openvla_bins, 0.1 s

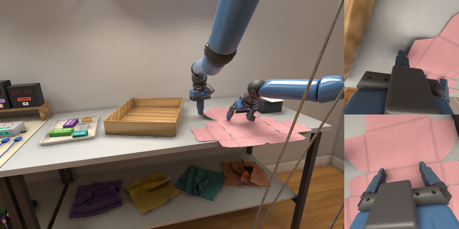R 331 10 1009, -7 52 85, 99 -8 12, 94. L 148 -12 1049, 8 93 36, 94 -19 28, 0. Base. Camera 1121, -3 -94 -34

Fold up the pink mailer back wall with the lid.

128 128 128 128 128 128 255 128 129 128 127 127 130 1 128 128 128
